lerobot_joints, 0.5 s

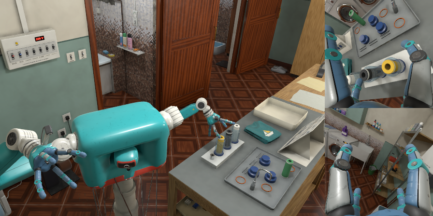R joints 46 82 15 130 -102 63 -32, 413 -292 1447, 90 44 -7, 39 -86 -33, 126, tips 0 -73 123, 72 0 123, 0 72 123, -72 0 123. L joints -45 9 89 128 -103 84 -112, -1 647 1029, 58 41 -70, 58 -81 1, 114, tips 0 64 123, 96 0 109, 0 -64 124, -96 0 108. Torso joints 513. Base. Camera 1012 -295 1996, -76 39 -52, 45 89 2
{"right_j1.pos": 45.6, "right_j2.pos": 82.1, "right_j3.pos": 15.0, "right_j4.pos": 129.6, "right_j5.pos": -102.0, "right_j6.pos": 63.1, "right_j7.pos": -32.0, "right_grip.pos": 100, "right_thumb_x.pos": 0.0, "right_thumb_y.pos": -72.6, "right_thumb_z.pos": 123.2, "right_index_x.pos": 72.4, "right_index_y.pos": 0.0, "right_index_z.pos": 123.3, "right_middle_x.pos": 0.0, "right_middle_y.pos": 72.4, "right_middle_z.pos": 123.3, "right_ring_x.pos": -72.4, "right_ring_y.pos": 0.0, "right_ring_z.pos": 123.3, "left_j1.pos": -44.6, "left_j2.pos": 8.9, "left_j3.pos": 89.4, "left_j4.pos": 128.5, "left_j5.pos": -103.1, "left_j6.pos": 84.2, "left_j7.pos": -111.9, "left_grip.pos": 91, "left_thumb_x.pos": 0.0, "left_thumb_y.pos": 63.7, "left_thumb_z.pos": 123.3, "left_index_x.pos": 96.2, "left_index_y.pos": 0.0, "left_index_z.pos": 108.5, "left_middle_x.pos": 0.0, "left_middle_y.pos": -64.1, "left_middle_z.pos": 123.7, "left_ring_x.pos": -96.2, "left_ring_y.pos": 0.0, "left_ring_z.pos": 108.3, "t1.pos": 513.4, "forward.pos": 0.0, "left.pos": 0.0, "turn_left.pos": 0.0}

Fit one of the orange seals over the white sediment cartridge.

{"right_j1.pos": 45.4, "right_j2.pos": 82.0, "right_j3.pos": 15.1, "right_j4.pos": 129.7, "right_j5.pos": -102.1, "right_j6.pos": 63.1, "right_j7.pos": -32.0, "right_grip.pos": 100, "right_thumb_x.pos": 0.0, "right_thumb_y.pos": -72.5, "right_thumb_z.pos": 123.2, "right_index_x.pos": 72.3, "right_index_y.pos": 0.0, "right_index_z.pos": 123.3, "right_middle_x.pos": 0.0, "right_middle_y.pos": 72.3, "right_middle_z.pos": 123.3, "right_ring_x.pos": -72.3, "right_ring_y.pos": 0.0, "right_ring_z.pos": 123.3, "left_j1.pos": -45.2, "left_j2.pos": 30.0, "left_j3.pos": 81.8, "left_j4.pos": 127.3, "left_j5.pos": -108.7, "left_j6.pos": 92.9, "left_j7.pos": -83.8, "left_grip.pos": 66, "left_thumb_x.pos": 0.0, "left_thumb_y.pos": 51.5, "left_thumb_z.pos": 123.3, "left_index_x.pos": 95.9, "left_index_y.pos": 0.0, "left_index_z.pos": 108.7, "left_middle_x.pos": 0.0, "left_middle_y.pos": -43.4, "left_middle_z.pos": 123.0, "left_ring_x.pos": -96.2, "left_ring_y.pos": 0.0, "left_ring_z.pos": 108.2, "t1.pos": 514.2, "forward.pos": 0.0, "left.pos": 0.1, "turn_left.pos": 0.0}
